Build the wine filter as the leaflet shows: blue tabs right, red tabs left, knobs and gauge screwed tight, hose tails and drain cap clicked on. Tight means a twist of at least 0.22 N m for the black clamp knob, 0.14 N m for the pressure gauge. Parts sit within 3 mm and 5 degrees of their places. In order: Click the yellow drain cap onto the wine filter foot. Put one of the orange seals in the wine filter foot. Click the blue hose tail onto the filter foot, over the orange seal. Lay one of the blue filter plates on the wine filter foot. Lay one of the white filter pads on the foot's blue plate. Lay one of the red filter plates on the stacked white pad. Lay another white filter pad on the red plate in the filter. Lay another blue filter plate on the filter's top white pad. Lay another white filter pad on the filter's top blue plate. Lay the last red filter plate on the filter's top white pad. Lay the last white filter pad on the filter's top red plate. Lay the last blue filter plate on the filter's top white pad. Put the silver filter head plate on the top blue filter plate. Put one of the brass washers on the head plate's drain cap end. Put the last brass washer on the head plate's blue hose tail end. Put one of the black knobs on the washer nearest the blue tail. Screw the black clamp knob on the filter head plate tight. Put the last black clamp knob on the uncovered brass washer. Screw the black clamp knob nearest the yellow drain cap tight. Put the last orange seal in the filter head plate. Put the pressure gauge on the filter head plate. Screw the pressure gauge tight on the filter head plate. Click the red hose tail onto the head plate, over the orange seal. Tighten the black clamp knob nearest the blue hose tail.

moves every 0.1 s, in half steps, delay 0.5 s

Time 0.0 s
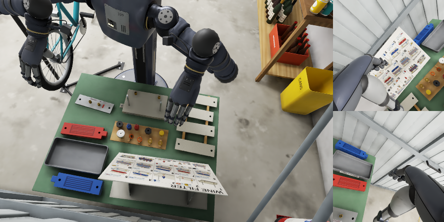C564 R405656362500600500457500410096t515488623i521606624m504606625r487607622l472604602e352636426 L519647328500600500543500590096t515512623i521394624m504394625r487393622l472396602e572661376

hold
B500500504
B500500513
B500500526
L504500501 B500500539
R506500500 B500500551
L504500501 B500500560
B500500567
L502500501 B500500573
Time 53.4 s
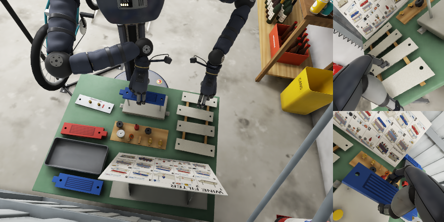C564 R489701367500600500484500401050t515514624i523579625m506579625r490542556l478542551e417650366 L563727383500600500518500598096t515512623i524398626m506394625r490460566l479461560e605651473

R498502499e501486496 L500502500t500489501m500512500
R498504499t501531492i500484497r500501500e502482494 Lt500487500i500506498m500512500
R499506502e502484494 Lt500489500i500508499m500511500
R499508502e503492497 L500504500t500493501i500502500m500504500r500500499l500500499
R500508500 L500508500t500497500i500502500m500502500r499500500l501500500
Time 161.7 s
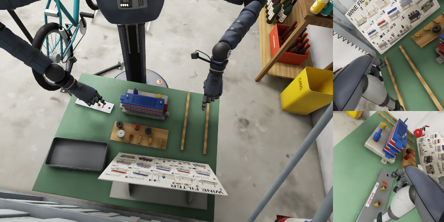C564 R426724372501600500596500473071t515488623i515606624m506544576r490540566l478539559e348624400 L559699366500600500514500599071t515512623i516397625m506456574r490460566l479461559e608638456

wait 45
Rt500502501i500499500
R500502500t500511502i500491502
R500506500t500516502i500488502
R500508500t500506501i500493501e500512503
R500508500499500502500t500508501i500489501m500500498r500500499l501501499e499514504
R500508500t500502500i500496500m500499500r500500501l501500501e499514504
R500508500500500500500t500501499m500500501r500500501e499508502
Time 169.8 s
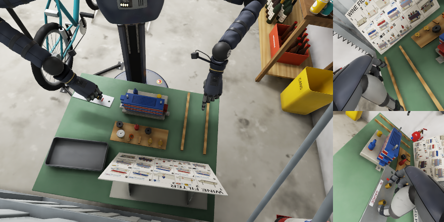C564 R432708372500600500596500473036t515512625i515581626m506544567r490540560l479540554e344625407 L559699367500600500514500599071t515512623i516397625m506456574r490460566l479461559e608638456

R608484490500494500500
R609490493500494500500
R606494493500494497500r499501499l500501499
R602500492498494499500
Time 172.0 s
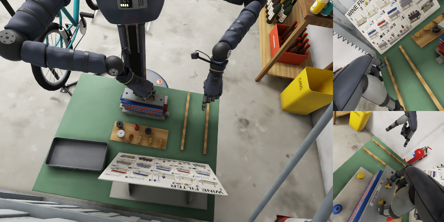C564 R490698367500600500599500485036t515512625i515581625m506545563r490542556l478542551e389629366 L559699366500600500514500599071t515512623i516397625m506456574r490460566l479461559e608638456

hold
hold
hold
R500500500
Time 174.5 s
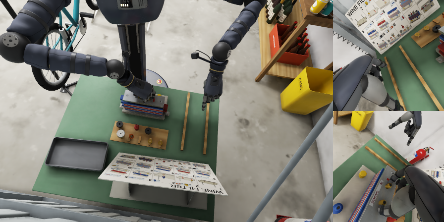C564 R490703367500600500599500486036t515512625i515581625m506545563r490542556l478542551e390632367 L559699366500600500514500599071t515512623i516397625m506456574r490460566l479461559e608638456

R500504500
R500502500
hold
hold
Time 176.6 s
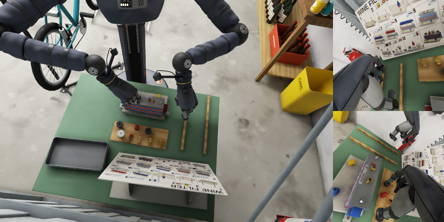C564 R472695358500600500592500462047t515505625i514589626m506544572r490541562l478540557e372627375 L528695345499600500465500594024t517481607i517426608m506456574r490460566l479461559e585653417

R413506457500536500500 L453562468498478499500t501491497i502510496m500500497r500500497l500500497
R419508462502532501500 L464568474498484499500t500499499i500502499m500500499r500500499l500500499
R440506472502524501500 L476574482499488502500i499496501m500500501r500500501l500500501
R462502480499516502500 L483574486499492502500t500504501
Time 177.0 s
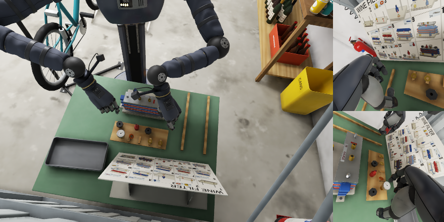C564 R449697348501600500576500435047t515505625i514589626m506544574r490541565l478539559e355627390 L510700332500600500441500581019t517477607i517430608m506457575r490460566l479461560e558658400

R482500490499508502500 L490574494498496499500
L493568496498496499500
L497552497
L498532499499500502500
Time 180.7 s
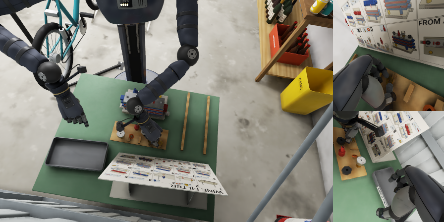C564 R427699338500600500554500416047t515505625i514589626m506544574r490541565l478539559e349626399 L499730325500600500428500569006t518469606i518439608m506457568r490459561l479460555e538665398

L516466553502540501500t500498499i501505498m500499498r499499498
L514470551500540500500l500499498
L514474551500540500500m500500498r500499498
L516476553502540501500
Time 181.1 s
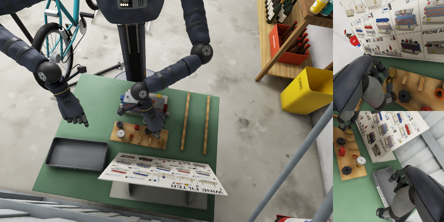C564 R427699338500600500554500416047t515505625i514589626m506544574r490541565l478539559e349626399 L501716331500600499441501581006t518469606i518439608m506457568r490459561l479460555e550662399

L516476553502538501500e562472532
L514474551500538500500
L515476550500540500500
L515482550503540500500
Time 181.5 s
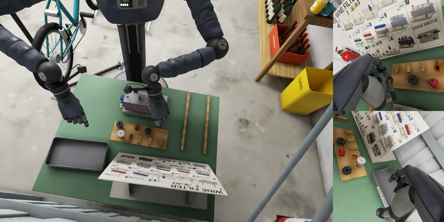C564 R427699338500600500554500416047t515505625i514589626m506544574r490541565l478539559e349626399 L504708344500600499471501596007t518469606i518439608m506456566r490458559l478459553e569658406

L514494546503534500500
L510510538502528501500
L508520525500520500500
L505522512500510500500
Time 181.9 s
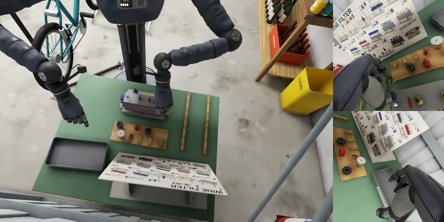C564 R427699338500600500554500416047t515505625i514589626m506544574r490541565l478539559e349626399 L508703355500600499500501600007t518469606i518439608m506456565r490458558l478459553e582652413

L502516504
hold
hold
L500500500
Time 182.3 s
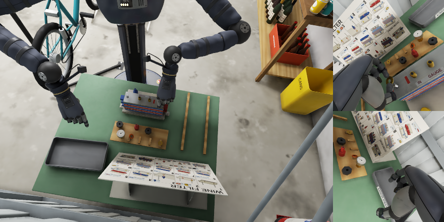C564 R427699338500600500554500416047t515505625i514589626m506544574r490541565l478539559e349626399 L510704363500600500521500598007t518469606i518439608m506456565r490458558l478459553e589650420

hold
L500500500497500500500
L500502500494500498500
L499506502491500498500
L499510502490500497500
L502512501491500495500
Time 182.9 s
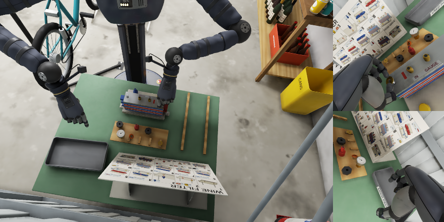C564 R427699338500600500554500416047t515505625i514589626m506544574r490541565l478539559e349626399 L510706364500600500522500598007t518469606i518439608m506456565r490458558l478459553e590651421

L500510500494500498500
L500512500
L500512500t499499499i501504498
L500510500t499500499m500500501
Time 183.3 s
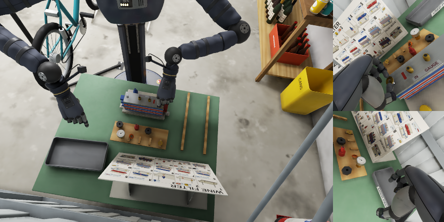C564 R427699338500600500554500416047t515505625i514589626m506544574r490541565l478539559e349626399 L510707363502600494522505597007t518469606i518439608m506456565r490458558l478459553e590653422

L500508500m500500502r500501501l500501501
L500506500r500501502
Ll501501502
hold
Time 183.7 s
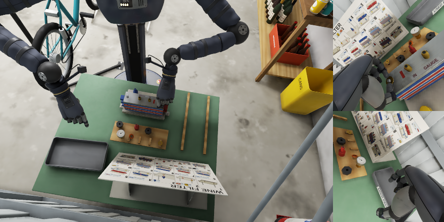C564 R427699338500600500554500416047t515505625i514589626m506544574r490541565l478539559e349626399 L510709363503600492522507597007t518469606i518439608m506456565r490458558l478459553e589655423

hold
Lt500499500i500502499
Lt501500500i500501500l500500499
Lt500502500i500498500
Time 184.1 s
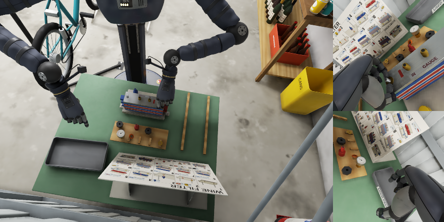C564 R427699338500600500554500416047t515505625i514589626m506544574r490541565l478539559e349626399 L510711363503600492522507597007t517470606i518439608m506456567r490459560l479460554e589655423

Lt500503500i500497500
Lt499505500i499495500
Li499493500m500501503r500500502l500500502
Lm500501505
Lm500500505
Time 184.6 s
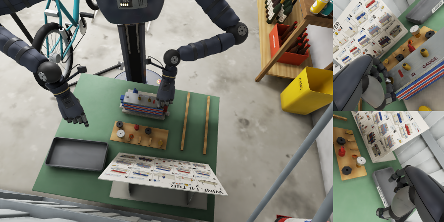C564 R427699338500600500554500416047t515505625i514589626m506544574r490541565l478539559e349626399 L510711363503600492522508597007t518470606i518439608m506456567r490459560l479460554e589655423

L500494500m500500504r500500502l500500502
L501484498r500500502e502488494
L501472493500494500500r500500502l500500502e500484487
L500460484500488500500r500500502e493486481
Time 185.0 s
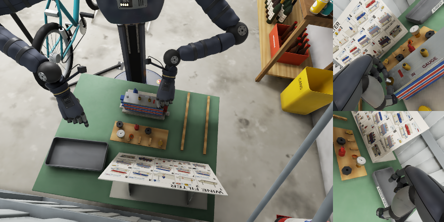C564 R427699338500600500554500416047t515505625i514589626m506544574r490541565l478539559e349626399 L510711363503600492522508597015t517475606i517432608m506456569r490459561l478460555e589655423

L499462473500480503500e487490476
L501474462502472504500r500501501l501500501
L501490453503466503500r500501501
L500504450503464503500
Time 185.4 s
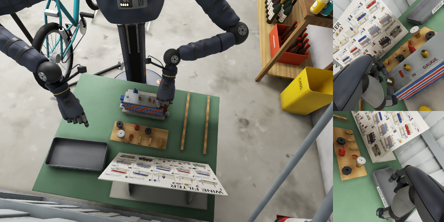C564 R427699338500600500554500416047t515505625i514589626m506544574r490541565l478539559e349627399 L510708363503600492522508597016t517475606i517431608m506457574r490459564l478460557e589653422

L500514450502464501500l500501501
L502518452502464501500
L502518452500464503500
L500518450500466503500
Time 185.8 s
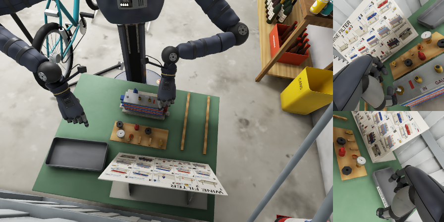C564 R427699338500600500554500416047t515505625i514589626m506544574r490541565l478539559e349627399 L511702356502600493505507600016t517475606i517431608m506457574r490459565l479460559e585653416

L500518450502466501500e452508470
L500518450502464501500e451504468
L502522452502464501500
L502530452502464501500
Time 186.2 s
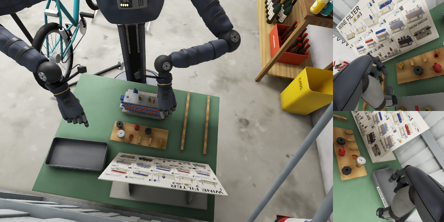C564 R427699338500600500554500416047t515505625i514589626m506544574r490541565l478539559e349627399 L511705346502600495478505597016t517475606i517431608m506457574r490460566l479461560e575657410

L501540453502466501500
L501552456502468501500
L501562462502472501500
L502570473500480500500
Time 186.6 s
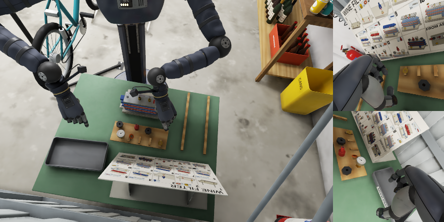C564 R427699338500600500554500416047t515505625i514589626m506544574r490541565l478539559e349627399 L511709335501600497453503588016t517475606i517431608m506457574r490460566l478461560e565659404

L500564484500488500500
L500546494500494500500
L500526497
hold
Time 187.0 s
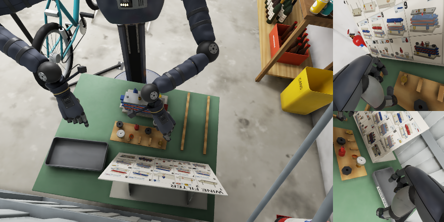C564 R427699338500600500554500416047t515505625i514589626m506544574r490541565l478539559e349627399 L511719325500600500433500574016t517475606i517431608m506457574r490460566l479461560e551663400

hold
hold
L502504501
L502508501e500496497
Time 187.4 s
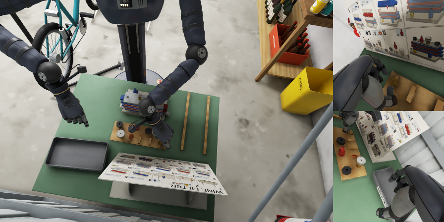C564 R427699338500600500554500416047t515505625i514589626m506544574r490541565l478539559e349627399 L511730322500600500427500568016t517475606i517431608m506457574r490460566l479461560e544666400

L500514500
L501516498
L500516500
L500510500
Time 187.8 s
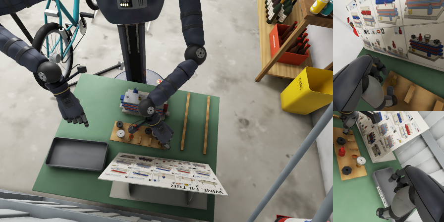C564 R427699338500600500554500416047t515505625i514589626m506544574r490541565l478539559e349627399 L511731322500600500427500568016t517475606i517431608m506457574r490460566l479461560e544666400

L499506502
hold
hold
Lt500496500i500505500
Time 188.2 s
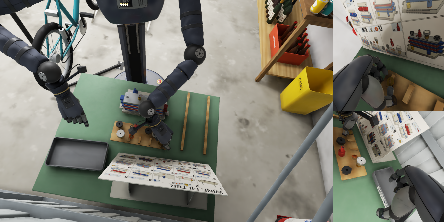C564 R427699338500600500554500416047t515505625i514589626m506544574r490541565l478539559e349626399 L511735322500600500427500568016t517475606i517431608m506457574r490460566l479461560e543667400

Lt500495500
Lt501496500i501505500
Li501505500
Li501505500
Lt500498500i500505500
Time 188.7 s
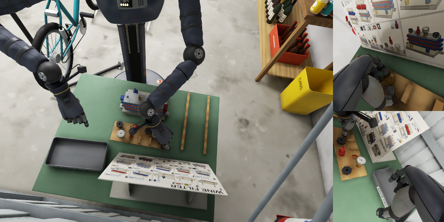C564 R427699338500600500554500416047t515505625i514589626m506544574r490541565l478539559e349626399 L511735322500600500427500568016t517475606i517431608m506457574r490460566l479461560e543667400

Lt500501500i500501499
Lt500498498i500503497m500500498r500500498l501499498
Lm500500497r500500497
Lt500496499i500504499m500500497r500500497l501500497
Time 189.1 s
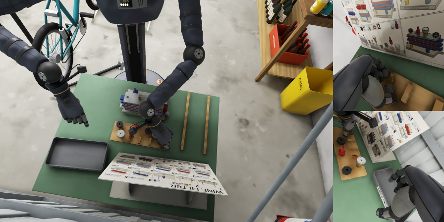C564 R427699338500600500554500416047t515505625i514589626m506544574r490541565l478539559e349626399 L511735322500600500427500568008t518470606i518438608m506457574r490460566l479461560e543667400

L500498500i501504499m500500497r500500497l500500498
L499484502m500500497r500500497l500500498
L499468502m500500497r500500497l500500498
L495442506500504500500
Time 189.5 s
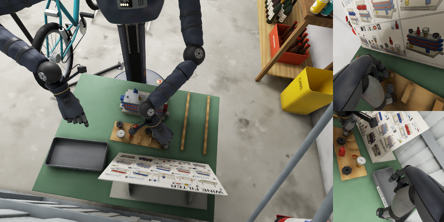C564 R427699338500600500554500416047t515505625i514589626m506544574r490541565l478539559e349626399 L511735322500600500427500568007t518470606i518439607m506457573r490460565l479461559e543667400

L490422515500510500500m500500497r500499498l500499498
L481414526500516500500e542474497
L469418537500522500500e539474497
L460432547500530500500t500498498m500499499r500499498l500499498e536480501
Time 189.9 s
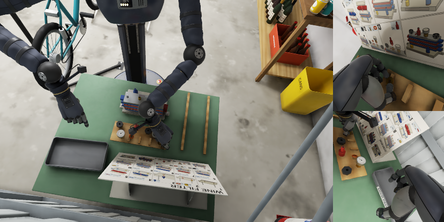C564 R427699338500600500554500416047t515505625i514589626m506544574r490541565l478539559e349626399 L511733322500600500427500568006t518469607i518439608m506457569r490460561l479460556e544666400

L455448553500534500500e530488505
L452464556501536498500e522492505
L452476556503536500500e517496504
L452486556502536501500e513500506
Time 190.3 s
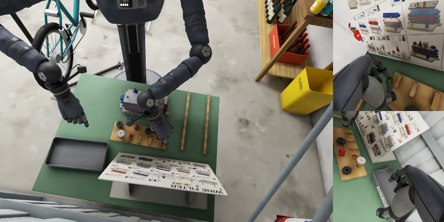C564 R427699338500600500554500416047t515505625i514589626m506544574r490541565l478539559e349627399 L507717326500600499433500574006t518469607i518439608m506457566r490459559l479459554e552661399

L452490556502536501500e512502508
L451492558500536500500e507500504
L451494558500536500500
L451492558502536501500
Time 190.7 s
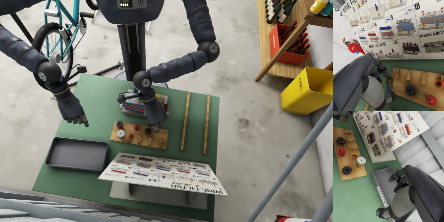C564 R427699338500600500554500416047t515505625i514589626m506544574r490541565l478539559e349626399 L498707338500600499454501589006t518469606i518439608m506456565r490458557l478459552e558659400

L451494558502536501500
L452494556500536500500
L453496555500536500500
L458502549502532501500e495496496
